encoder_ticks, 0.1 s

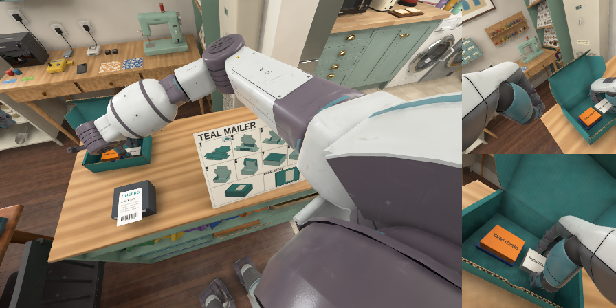R joints 89 15 -106 90 44 -82 111, 711 67 27, -1 0 -100, 91 -41 -1, 39, tips 21 26 153, 30 85 154, 6 86 154. L joints 66 50 -39 85 87 -67 -14, 785 296 281, 3 -25 -97, -78 61 -18, 0, tips 15 -53 152, 26 -62 154, 9 -56 78. Torso joints 559. Base. Head -36 56. Camera 99 -41 647, 45 -33 -83, -58 -81 0
3063,2221,836,3068,2549,1118,3306,39,21,26,153,30,85,154,6,86,154,2796,2614,1599,3019,3042,1285,1886,0,15,-53,152,26,-62,154,9,-56,78,559,0,0,2048,1643,2685

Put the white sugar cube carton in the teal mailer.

3060,2222,835,3068,2542,1120,3309,25,23,47,148,30,72,151,7,78,152,2795,2613,1599,3018,3042,1286,1885,0,26,-86,137,32,-31,138,9,-56,78,559,0,0,2048,1643,2685
